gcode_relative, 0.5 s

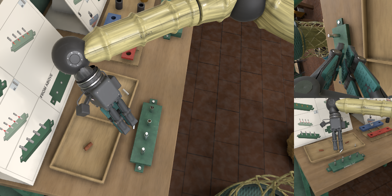R 712 143 75, -67 3 -74, 72 -18 -67, 7. Camera 555 418 755, 19 -47 -86, -86 -50 9

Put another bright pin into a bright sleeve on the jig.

G91 G1 X-14.1 Y-30.2 Z1.3 A-34.9 B-9.9 C-23.1 S0.0
